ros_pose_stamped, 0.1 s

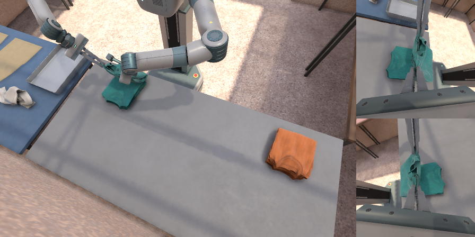R 569 -89 191, -16 55 -82, 93 -20 -32, 7. L 578 76 189, -17 -54 -83, -93 -19 32, 7. Base. Camera 965 647 979, -33 -23 -91, -46 89 -6
right_pose: {position: {x: 0.5687, y: -0.0892, z: 0.1912}, orientation: {x: -0.769, y: -0.565, z: -0.100, w: 0.281}}
right_gripper: {position: 0.0066}
left_pose: {position: {x: 0.5780, y: 0.0759, z: 0.1895}, orientation: {x: 0.766, y: -0.570, z: 0.098, w: 0.279}}
left_gripper: {position: 0.0075}
base: {forward: 0.0000, left: 0.0000, turn_left: 0.000}

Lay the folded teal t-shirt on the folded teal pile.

right_pose: {position: {x: 0.5784, y: -0.0889, z: 0.1851}, orientation: {x: -0.779, y: -0.555, z: -0.086, w: 0.281}}
right_gripper: {position: 0.0062}
left_pose: {position: {x: 0.5867, y: 0.0765, z: 0.1835}, orientation: {x: 0.774, y: -0.562, z: 0.081, w: 0.280}}
left_gripper: {position: 0.0072}
